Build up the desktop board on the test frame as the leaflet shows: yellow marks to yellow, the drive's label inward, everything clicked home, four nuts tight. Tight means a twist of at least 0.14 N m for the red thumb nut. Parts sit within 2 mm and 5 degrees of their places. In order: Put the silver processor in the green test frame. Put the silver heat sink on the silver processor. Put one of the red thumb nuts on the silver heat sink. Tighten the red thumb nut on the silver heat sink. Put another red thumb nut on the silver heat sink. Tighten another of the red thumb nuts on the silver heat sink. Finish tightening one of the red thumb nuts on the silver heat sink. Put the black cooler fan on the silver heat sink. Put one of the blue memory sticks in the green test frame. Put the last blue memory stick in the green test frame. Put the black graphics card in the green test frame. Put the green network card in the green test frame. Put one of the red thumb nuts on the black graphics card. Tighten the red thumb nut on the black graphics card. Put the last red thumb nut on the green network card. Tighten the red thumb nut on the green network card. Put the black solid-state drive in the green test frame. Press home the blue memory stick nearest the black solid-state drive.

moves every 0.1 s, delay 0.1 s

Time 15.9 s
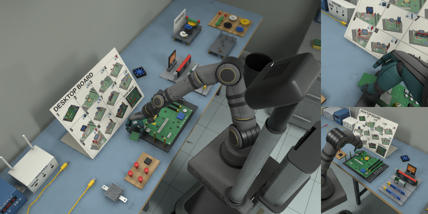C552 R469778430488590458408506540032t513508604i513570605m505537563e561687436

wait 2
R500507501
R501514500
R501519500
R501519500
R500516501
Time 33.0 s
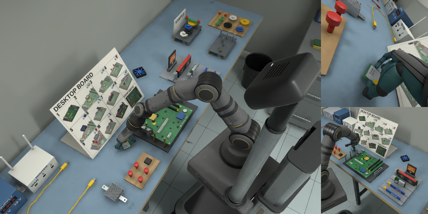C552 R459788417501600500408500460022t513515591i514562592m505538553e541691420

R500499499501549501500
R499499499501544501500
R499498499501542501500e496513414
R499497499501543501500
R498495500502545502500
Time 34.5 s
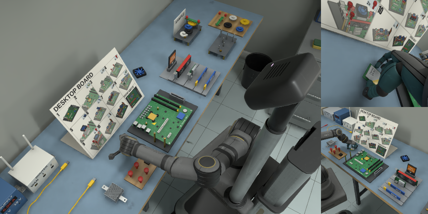C552 R459789415500600500474500596022t513515591i514562592m505538553e537725357

R501501501
Rt499497500i500502500
Rt500497500i500503500
Rt499495500i499507500m500500501
Rt498497500i499507500m500499505
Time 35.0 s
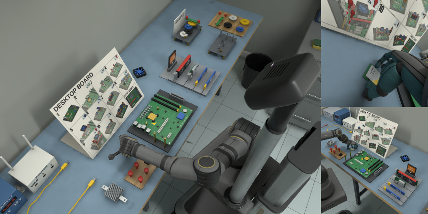C552 R459789415500600500474500597025t513513591i514564592m505538553e537725357

Ri498507500m500500505
Rt499499500m500500505
R500499501t500499500m500500505
R500496501
R500491501500497500500t502499500
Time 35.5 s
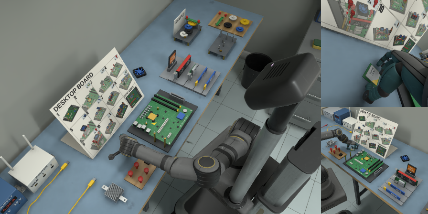C552 R459789415500600500474500597032t511510591i512571591m505537559e537725357

R500486501500478500500t501500500i500498500
R501484500500457500500m500500501
R502488500499439500500i500497500
R503494500500432500500
R503497500500435501500i500499500
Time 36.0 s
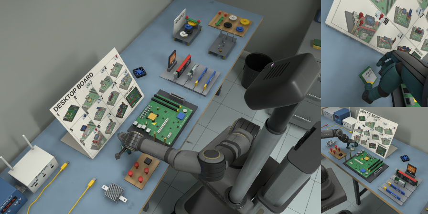C552 R459785415501600499443501582032t513509591i513570592m505537562e541713360

R501495498501440502500e507433605
R499491498501445503500e508455601
R498488498501445503500e507475591
R498489500500444503500e504489576
R497490500499451503500e501498555
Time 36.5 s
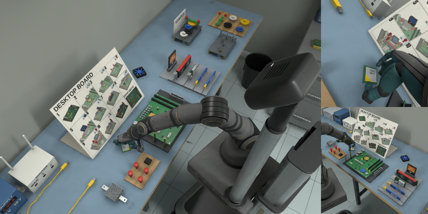C552 R460786415502600500401502516031t512509591i513569592m505537562e542688396

R498493501499467503500
hold
hold
R500499501
R500499501499499500500
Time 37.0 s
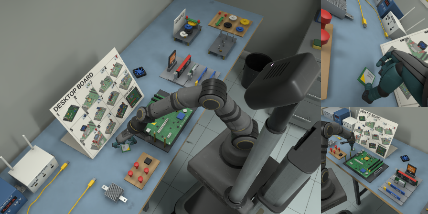C552 R459784415499600501404500474031t512509591i513569592m505537562e543687410

hold
hold
hold
R500505501
R500510502
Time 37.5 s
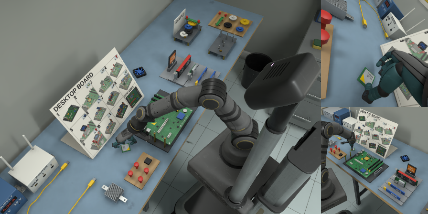C552 R459783415499600500404499473031t512509591i513569592m505537562e543687410

R500514502500500499500
R501515502
R501513502
R501510501
hold
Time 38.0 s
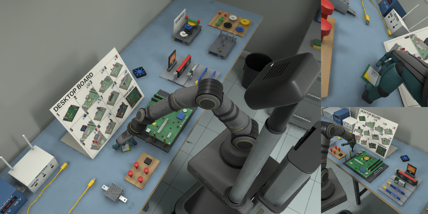C552 R459789415500600500404500473031t512509591i513569592m505537562e540689412

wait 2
Rt500502500i500497500
Rt501504500i501495500
hold
R500501501t501504500i501495500
Rt501505499i501495500
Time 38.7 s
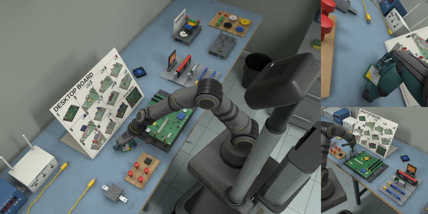C552 R459789415500600500404500473027t513512591i513566591m505537562e540690412

Ri500495500
Ri500495500
Rt499500500i500498500
Rt500507499i501492498m500500498
Rt500513497i502487495m500500497
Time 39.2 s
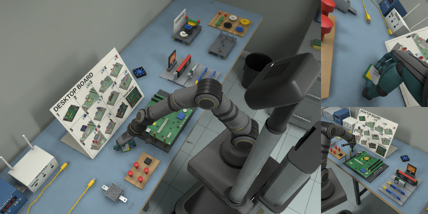C552 R459790415500600500404500473022t514514590i514562591m505537562e540690412

Rt501515496i502485494
Rt501516496i503484494m500500497
Rt501516495m500500497
R501499501
R501497501m500500497
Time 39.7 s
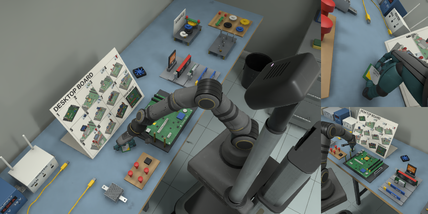C552 R459789415500600500404500473022t513515591i514562592m505537558e540690412

R501494501
R501492501
R501493501i502483493m500500498
hold
R500498500
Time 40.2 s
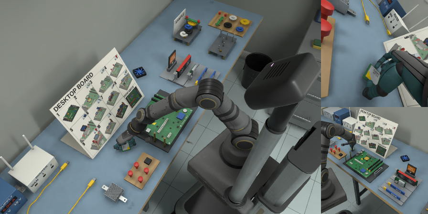C552 R459788415500600500404500473022t513515591i514562592m505537555e541689412

Rm500501498
hold
hold
R502489503499501500500
R504480506499503500500
R510470513500507501500
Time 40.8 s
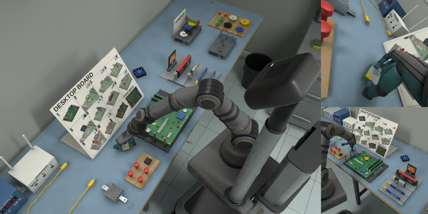C552 R459787415500600500404500473022t513515591i514562592m505538552e541689411

R515466521500512501500
R522469529500517501500
R526476536499520500500
R530483540499523500500
R531488542499524500500
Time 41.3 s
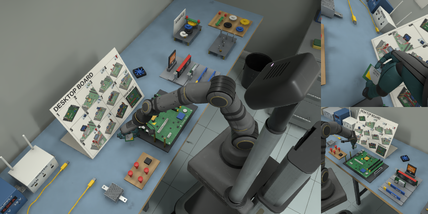C552 R465776423499600500401499488022t513515591i514562592m505538552e550682409

R532492543500525500500
R532495544500525500500
R532496544500525500500
R531498544499525500500
R531505542499524500500
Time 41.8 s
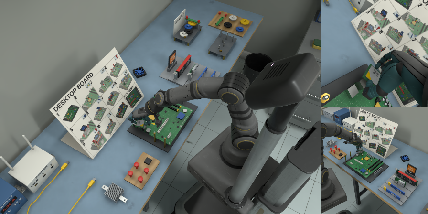C552 R477773439499600499402499521022t513515591i514562592m505538552e559678409

R529513539499523500500
R524520533500519500500
R518522525500514500500
R512517516500509500500
hold
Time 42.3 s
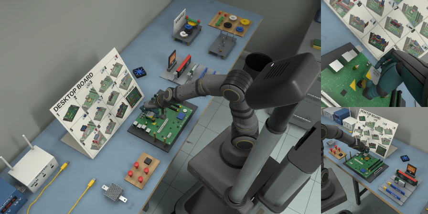C552 R487777453498600499412499547022t513515591i514562592m505538552e561678411

R503504504
hold
hold
hold
hold
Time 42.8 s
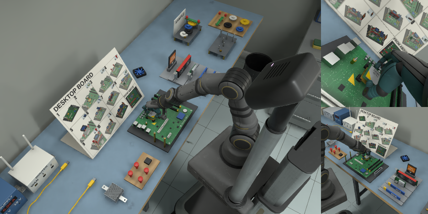C552 R488780455498600499414499551022t513515591i514562592m505538552e561679414

R500503500500500499500
R500505500
R500507500
R500508500
R500508500e503502517
R500507501e506502521
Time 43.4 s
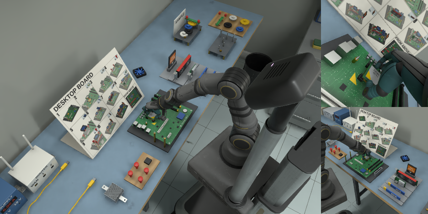C552 R488781454499600499414500551022t513515591i514562592m505538552e560679415

Re507502517
hold
hold
hold
hold
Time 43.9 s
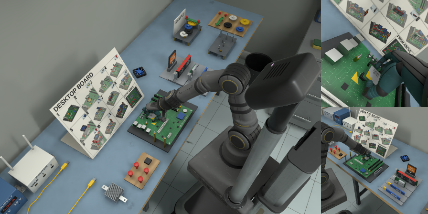C552 R488783455499600499414499551022t513515591i514562592m505538552e561680420

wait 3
Rt500512497i502487495
Rt500504499i501495499
Rt500499500i500501500
Rt500498500
Rt500497500i500503500
R500499500t499497500i499503500
Rt499496500i499505500
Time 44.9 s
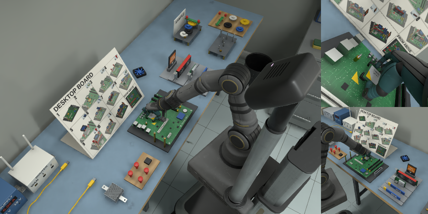C552 R488783455499600499414499551025t513513591i514563592m505538552e561680420

Rt498498500m500499504
Rt500500499m500500505
Rm500500505
Rm500500505
Rm500500505
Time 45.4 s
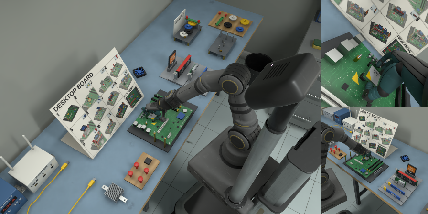C552 R488783454499600499414499551029t513511591i513568592m505537557e561680420

Ri500500499m500499504
hold
hold
R501497501m500500501e495498487
R500490501e493497476
R500485501e495496471
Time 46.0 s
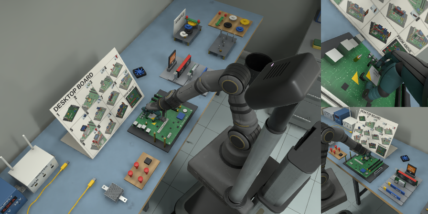C552 R488783455499600499414499551028t513511590i513568591m505536562e561680419

R500482501e500496474
R501482501e503496480
R501482501
R500482501
R501485501
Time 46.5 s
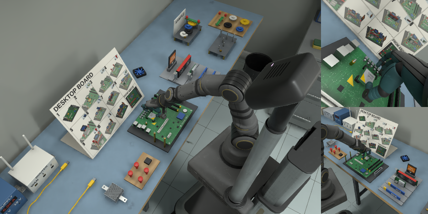C552 R488777454498600499414499551028t513511590i513568591m505537563e560678410

R501490501
hold
hold
R500499501
hold
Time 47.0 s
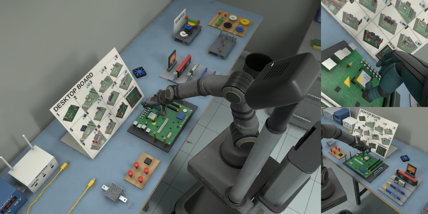C552 R488773454499600499414499551028t513511590i513568591m505537563e562677408

hold
Ri500500501
Rt501497505i500504507m500500507
Rt502491511i502512512m499506523
Rt501484513i505518512m499528539
Rt498482508i505516506m500548535
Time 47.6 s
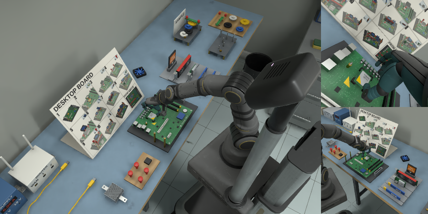C552 R488773454499600499414499551038t514506598i513576601m505538577e562677408

Rt500487503i505507502m501542521
Rt499494500i503503500m501529504
Rt500497500i502501500m501514500
hold
Rm500504500
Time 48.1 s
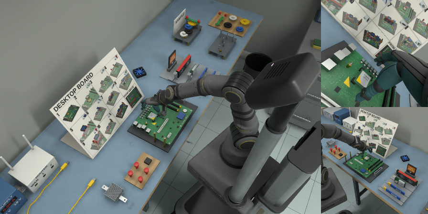C552 R488773454499600499414499551081t513490603i519589604m505587605e562677408

R499497497t500505501i500496501m500496500
R495491487i500495501
R490484474t500507501i500495501
R484476461i501499499m500496499
R481471452i501501499m500496500e518496483
